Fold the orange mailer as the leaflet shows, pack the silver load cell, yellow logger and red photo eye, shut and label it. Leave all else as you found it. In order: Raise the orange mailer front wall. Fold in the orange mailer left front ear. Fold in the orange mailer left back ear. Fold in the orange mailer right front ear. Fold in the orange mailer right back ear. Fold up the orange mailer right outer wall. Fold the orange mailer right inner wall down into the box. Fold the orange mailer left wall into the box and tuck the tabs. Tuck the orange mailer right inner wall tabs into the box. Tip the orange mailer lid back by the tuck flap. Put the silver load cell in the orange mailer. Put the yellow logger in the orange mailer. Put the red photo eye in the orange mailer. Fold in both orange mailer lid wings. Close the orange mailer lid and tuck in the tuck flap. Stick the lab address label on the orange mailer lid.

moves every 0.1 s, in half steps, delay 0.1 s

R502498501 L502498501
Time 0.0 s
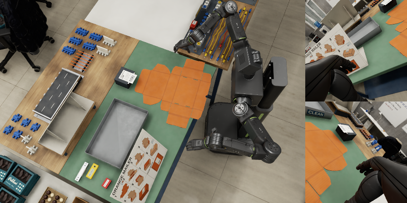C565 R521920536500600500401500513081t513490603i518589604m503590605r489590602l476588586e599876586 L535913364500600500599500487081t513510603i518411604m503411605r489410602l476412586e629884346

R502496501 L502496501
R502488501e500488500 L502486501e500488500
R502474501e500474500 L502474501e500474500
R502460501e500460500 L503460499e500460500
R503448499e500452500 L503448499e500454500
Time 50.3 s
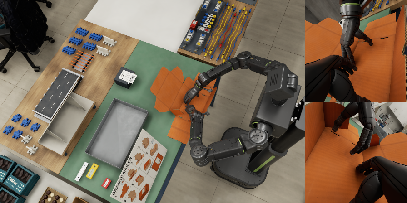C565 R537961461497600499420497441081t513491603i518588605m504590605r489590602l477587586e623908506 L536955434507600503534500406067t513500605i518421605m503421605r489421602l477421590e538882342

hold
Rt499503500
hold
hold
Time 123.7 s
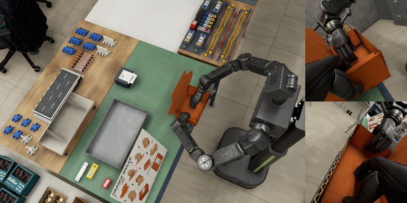C565 R544961452500600499437499422050t513508604i518571605m504570605r490572602l477573592e624911504 L526955421513599506462510408011t513470603i517448605m503446605r490444602l478443592e549905337

L501494498513500493500t504466480r500504499
L500494500513500493500t505465479i497524489m501512495r500504499
L500494500512498495500t505465478i497524488l500502500
Lt505464477i498525487m501513494r500504499
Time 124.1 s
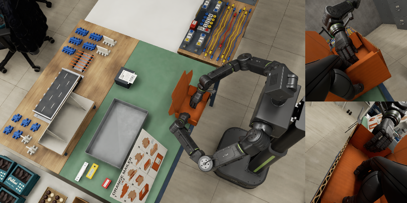C565 R544961452500600499437499422051t513507604i518571605m504569605r490572602l477573592e624911504 L526955420517598512463518409009t514469603i518449606m503447605r490445602l477444592e550906336

hold
L501494503503500499500
hold
hold
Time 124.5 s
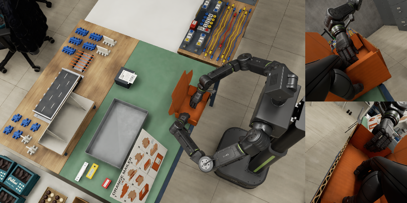C565 R544961452500600499437499422051t513507604i518571605m504569605r490572602l477573592e624911504 L526955420518597515463520409008t513469603i517449606m503447605r489445602l477444592e551907336

Lr501505499l501503499
hold
L502496501499498502500t504472485i500519492m501509496r500504499
L503498504490498506500t501490496i500507498m500503499r500501499l500501500
L504500505478498511500t499500500i498499500m500499500r500499500l500499500
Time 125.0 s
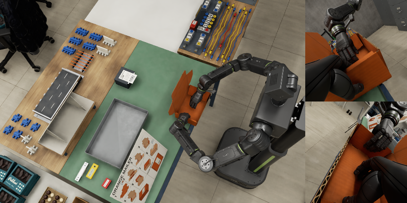C565 R544961452500600499437499422051t513507604i518571605m504569605r490572602l477573592e624911504 L526955420518597514463520409009t514469603i522449606m503447605r490446602l478444591e551907336

L503500506471500516500t499500500i495498500m500499500r500498500l499498500
L503504506467500518500t500500499i498498499m500498499r500498500l500497500
L502508505465500517500t500500499i499498499m500498499r500497500l500497500
L503508504468500517500t500501499i500498500m500497500r500497500l500497500
